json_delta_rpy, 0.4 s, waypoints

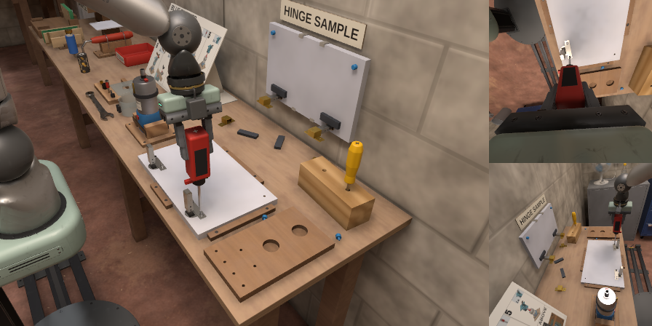R 368 -207 203, -2 -19 -98, 100 -9 0, 42. Camera 90 -778 624, 46 67 -58, 83 -56 1

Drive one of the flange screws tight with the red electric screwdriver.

{"arm": {"position": {"x": 0.4, "y": -0.1, "z": -5.5}, "rotation": {"roll": 0.2, "pitch": -0.4, "yaw": -0.1}, "grip": 0.29}}
